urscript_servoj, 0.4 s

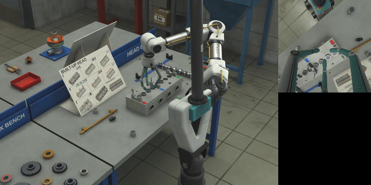R joints 133 53 -113 127 112 -84 40, 484 -207 172, 0 0 -100, 88 47 0, 43, tips 0 -28 200, 24 14 199, -24 14 199. Torso joints 279. Base. Camera -820 1219 1388, 58 -60 -54, -72 -69 -2
servoj([2.3225, 0.9315, -1.9722, 2.2156, 1.9494, -1.4703, 0.6924])
rq_move(193)
set_thumb([0.000, -0.028, 0.200])
set_index([0.024, 0.014, 0.199])
set_middle([-0.024, 0.014, 0.199])
set_torso([0.279])
set_base([0.000, 0.000, 0.0000])

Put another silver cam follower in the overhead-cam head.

servoj([2.2737, 0.6912, -1.8806, 2.3226, 1.9770, -1.3342, 0.6622])
set_thumb([0.000, -0.027, 0.199])
set_base([0.000, 0.000, 0.0001])
